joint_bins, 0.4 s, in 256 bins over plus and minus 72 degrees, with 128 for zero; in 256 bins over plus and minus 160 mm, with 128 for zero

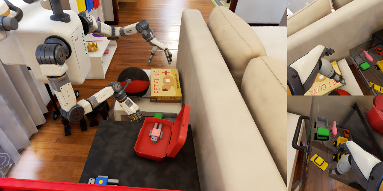R joints 2 8 -55 96 -24 -82 91, 324 1 561, -2 17 -99, 86 -50 -11, 64, tips 15 8 124, 21 86 125, 4 86 125, -13 87 122, -28 89 109. L joints 30 52 -23 115 52 -76 41, 470 194 818, 0 -26 -97, -100 0 0, 96, tips 15 12 123, 21 -106 124, 4 -106 125, -13 -107 122, -28 -104 102. Torso joints 447. Camera 459 -806 1387, -7 77 -64, 100 8 -1

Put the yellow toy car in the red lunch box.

130 119 126 109 123 137 135 170 128 128 128 128 128 128 128 128 128 128 128 128 128 128 128 128 128 128 128 128 128 128 255 128 128 128 128 128 128 128 128 128 128 128 128 128 128 128 128
